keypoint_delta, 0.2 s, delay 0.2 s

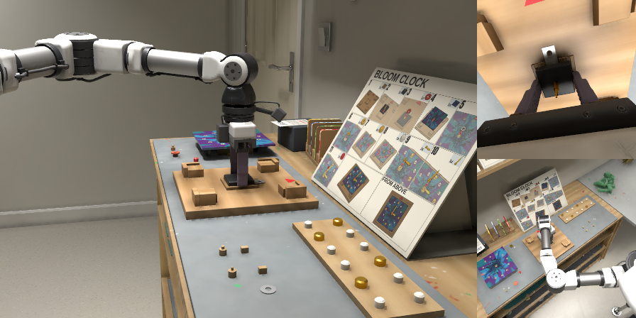R 1 313 988, 0 100 0, 22 0 -98, 55. Base. Camera 1182, 0 27 96, 100 0 0

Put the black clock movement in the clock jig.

R500500500495500520504500481 B500500500
